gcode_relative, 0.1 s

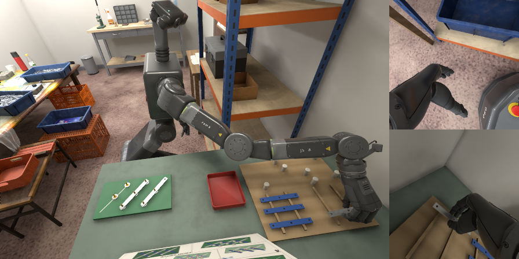R 534 -691 893, 0 0 -100, 9 -100 0, 12, tips 15 33 125, 22 60 126, 4 60 125, -13 57 122, -27 55 109. L 103 400 347, -26 -48 -84, -57 -62 54, 96, tips 15 12 123, 21 -106 124, 4 -106 125, -13 -107 122, -28 -104 102. Base. Camera 39 -863 1472, 9 76 -65, 98 -18 -6

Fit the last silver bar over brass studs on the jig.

T1 G91 G1 X-2.1 Y10.4 Z4.1 A-0.4 B0.2 C3.7 S0.0
